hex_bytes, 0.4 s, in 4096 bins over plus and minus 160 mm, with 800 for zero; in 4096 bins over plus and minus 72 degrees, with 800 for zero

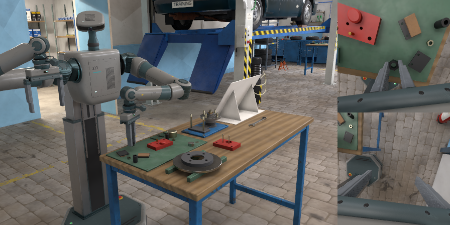R -532 324 1332, 0 100 0, -67 0 -75, 128. L -210 585 1555, 0 100 -1, -37 -1 -93, 26. Base. Camera 621, -1 27 96, 100 3 0

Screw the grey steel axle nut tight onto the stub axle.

7FE804801800800800000A1649F5E48068026B5DEC800800800
